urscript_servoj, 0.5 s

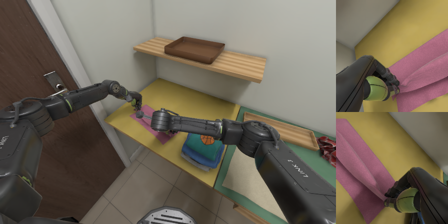R joints 70 3 -90 89 34 -95 99, 487 64 54, 0 0 -100, 97 -25 0, 0, tips 15 38 126, 22 52 126, 4 51 127, -13 47 121, -28 49 109. L joints 78 44 -92 66 95 -41 -15, 629 268 54, -1 0 -100, -84 54 1, 0, tips 15 -40 126, 22 -52 126, 4 -49 126, -13 -47 122, -27 -48 109. Torso joints 352. Base. Head 8 45. Camera 104 13 583, 70 9 -71, 14 -99 0
servoj([1.2298, 0.0551, -1.5664, 1.5482, 0.5936, -1.6592, 1.7286]) # right
rq_move(255) # right
set_thumb([0.015, 0.038, 0.126]) # right
set_index([0.022, 0.052, 0.126]) # right
set_middle([0.004, 0.051, 0.127]) # right
set_ring([-0.013, 0.047, 0.121]) # right
set_little([-0.028, 0.049, 0.109]) # right
servoj([1.3577, 0.7680, -1.6005, 1.1477, 1.6646, -0.7207, -0.2627]) # left
rq_move(255) # left
set_thumb([0.015, -0.040, 0.126]) # left
set_index([0.022, -0.052, 0.126]) # left
set_middle([0.004, -0.049, 0.126]) # left
set_ring([-0.013, -0.047, 0.122]) # left
set_little([-0.027, -0.048, 0.109]) # left
set_torso([0.352])
set_base([0.000, 0.000, 0.0000])
set_head([0.1358, 0.7892])

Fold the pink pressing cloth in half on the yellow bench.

servoj([1.1991, 0.0412, -1.5321, 1.5017, 0.6583, -1.6360, 1.6911]) # right
set_thumb([0.016, 0.060, 0.118]) # right
set_index([0.020, 0.043, 0.122]) # right
set_middle([0.005, 0.045, 0.124]) # right
set_ring([-0.013, 0.048, 0.121]) # right
servoj([1.3663, 0.7270, -1.6271, 1.0904, 1.6558, -0.8054, -0.2593]) # left
set_thumb([0.017, -0.059, 0.119]) # left
set_index([0.020, -0.041, 0.122]) # left
set_middle([0.004, -0.044, 0.123]) # left
set_little([-0.027, -0.049, 0.109]) # left
set_base([0.000, 0.000, -0.0002])
set_head([0.1354, 0.7910])
